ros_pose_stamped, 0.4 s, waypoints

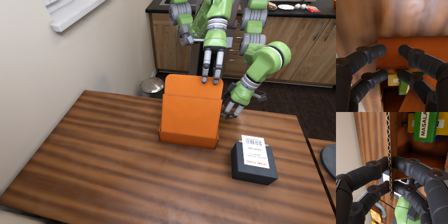R 600 78 252, 62 9 -78, -77 -11 -63, 0, tips 19 -7 146, 18 6 146, -18 6 146, -18 -7 147. L 579 156 89, 12 -31 -94, 99 15 8, 14, tips 18 15 147, 18 -15 147, -18 -13 145, -18 15 147. Base. Camera 1044 100 597, -60 -24 -76, -33 94 -4
right_pose: {position: {x: 0.6001, y: 0.0779, z: 0.2516}, orientation: {x: -0.714, y: 0.616, z: -0.216, w: 0.252}}
right_gripper: {position: 0.0000}
right_thumb: {thumb_x: 0.0185, thumb_y: -0.0073, thumb_z: 0.1458}
right_index: {index_x: 0.0184, index_y: 0.0057, index_z: 0.1459}
right_middle: {middle_x: -0.0184, middle_y: 0.0058, middle_z: 0.1463}
right_ring: {ring_x: -0.0184, ring_y: -0.0069, ring_z: 0.1469}
left_pose: {position: {x: 0.5794, y: 0.1563, z: 0.0892}, orientation: {x: 0.648, y: 0.742, z: -0.080, w: 0.151}}
left_gripper: {position: 0.0138}
left_thumb: {thumb_x: 0.0185, thumb_y: 0.0150, thumb_z: 0.1468}
left_index: {index_x: 0.0184, index_y: -0.0148, index_z: 0.1465}
left_middle: {middle_x: -0.0184, middle_y: -0.0127, middle_z: 0.1452}
left_ring: {ring_x: -0.0184, ring_y: 0.0150, ring_z: 0.1466}
base: {forward: 0.0000, left: 0.0000, turn_left: 0.000}

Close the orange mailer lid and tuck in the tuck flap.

right_pose: {position: {x: 0.6051, y: 0.0774, z: 0.2492}, orientation: {x: -0.653, y: 0.562, z: -0.332, w: 0.385}}
right_thumb: {thumb_x: 0.0185, thumb_y: 0.0107, thumb_z: 0.1363}
right_index: {index_x: 0.0184, index_y: -0.0201, index_z: 0.1301}
right_middle: {middle_x: -0.0184, middle_y: -0.0222, middle_z: 0.1293}
right_ring: {ring_x: -0.0184, ring_y: 0.0229, ring_z: 0.1289}
left_pose: {position: {x: 0.5784, y: 0.1563, z: 0.0740}, orientation: {x: 0.649, y: 0.744, z: -0.075, w: 0.140}}
left_thumb: {thumb_x: 0.0185, thumb_y: 0.0152, thumb_z: 0.1468}
left_index: {index_x: 0.0184, index_y: -0.0149, index_z: 0.1468}
left_middle: {middle_x: -0.0184, middle_y: -0.0342, middle_z: 0.1528}
left_ring: {ring_x: -0.0184, ring_y: 0.0142, ring_z: 0.1467}
base: {forward: -0.0001, left: -0.0001, turn_left: 0.000}
